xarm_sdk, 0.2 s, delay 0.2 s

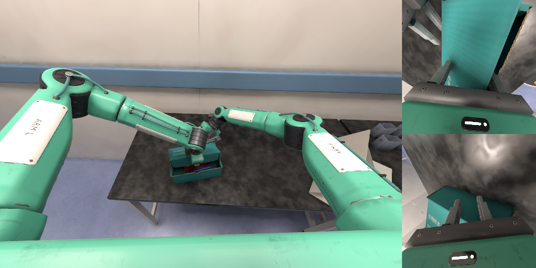R 649 -8 62, -31 59 -75, 14 -75 -65, 35. L 526 16 121, 30 5 -95, -94 -16 -31, 75. Base. Head -1 49. Camera 135 -3 729, 66 -2 -75, -3 -100 0
right.set_servo_cartesian([649.4, -7.9, 61.6, -139.2, 8.4, 18.0])
right.set_gripper_position(269)
left.set_servo_cartesian([526.2, 15.8, 121.2, -162.2, 0.2, -80.3])
left.set_gripper_position(583)
base.move(0.0, 0.0, 0.0)
head.move(-1.5, 48.7)

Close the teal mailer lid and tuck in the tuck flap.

right.set_servo_cartesian([649.1, -7.7, 61.3, -139.2, 8.4, 18.0])
left.set_servo_cartesian([523.9, 15.4, 118.5, -164.7, 0.3, -80.3])
left.set_gripper_position(573)
base.move(0.2, -0.1, 0.0)
